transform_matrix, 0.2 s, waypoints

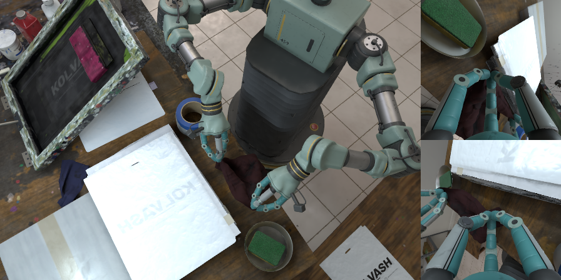R 609 56 89, 41 50 -76, -40 -66 -64, 0, tips 0 -6 148, 5 4 148, -8 6 149. L 653 236 92, 71 -21 -67, 66 -10 74, 0, tips 0 7 147, 10 -4 146, -5 -2 147. Camera 901 269 1029, -31 -26 -91, -64 77 0
right matrix: 0.820 -0.399 0.410 0.609 -0.568 -0.656 0.498 0.056 0.070 -0.641 -0.764 0.089; gripper: 0.000; thumb: 0.000 -0.006 0.148; index: 0.005 0.004 0.148; middle: -0.008 0.006 0.149
left matrix: 0.220 0.665 0.714 0.653 0.973 -0.101 -0.206 0.236 -0.064 0.740 -0.669 0.092; gripper: 0.000; thumb: 0.000 0.007 0.147; index: 0.010 -0.004 0.146; middle: -0.005 -0.002 0.147

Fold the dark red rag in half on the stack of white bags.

right matrix: 0.784 -0.438 0.440 0.610 -0.619 -0.608 0.497 0.058 0.050 -0.662 -0.748 0.119; gripper: 0.013; thumb: 0.000 0.012 0.138; index: -0.013 -0.008 0.134; middle: 0.014 -0.009 0.134
left matrix: 0.220 0.665 0.714 0.652 0.973 -0.101 -0.205 0.235 -0.064 0.740 -0.669 0.119; gripper: 0.005; thumb: 0.000 -0.008 0.139; index: -0.007 0.004 0.136; middle: 0.013 0.008 0.134
